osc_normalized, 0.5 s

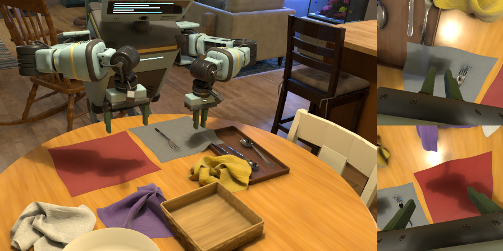R 567 -234 172, 0 0 -100, 0 -100 0, 110. L 535 56 92, 0 -1 -100, -1 -100 1, 20. Base. Camera 1532 -611 717, -75 47 -47, 51 86 5

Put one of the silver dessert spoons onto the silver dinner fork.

[0.000, 0.000, 0.000, 0.000, 0.000, 0.000, -1.00, 0.507, 0.340, -0.014, 0.000, 0.000, 0.000, 0.64, 0.000, 0.000, 0.000]
